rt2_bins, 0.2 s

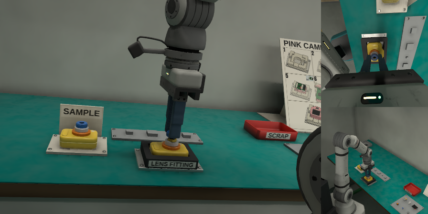R 401 29 69, 0 0 -100, 97 -26 0, 21. Camera -88 339 262, 84 -48 -25, -46 -88 12

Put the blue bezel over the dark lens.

0 128 127 125 128 128 128 224
